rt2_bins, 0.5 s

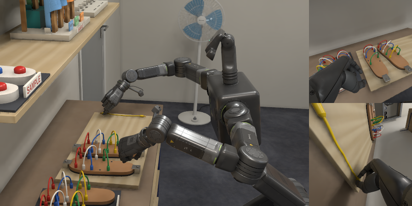R 593 -339 33, 61 -9 -79, 15 99 0, 0, tips 15 36 124, 16 57 126, 6 44 66, -9 41 58, -21 40 53. L 462 349 151, -7 -47 -88, -99 15 0, 10, tips 15 -29 124, 16 -64 125, 6 -44 74, -10 -40 66, -21 -39 59. Base. Camera 469 1746 911, -6 -93 -37, -100 5 3

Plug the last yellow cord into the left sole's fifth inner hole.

0 182 120 129 128 137 128 254 128 123 130 127 133 130 128 128 128 127 129 129 128 129 128 129 128 128 128 128 128 228 128 128 128 128 128 128 128 128 128 128 128 128 128 128 128 128 128 128
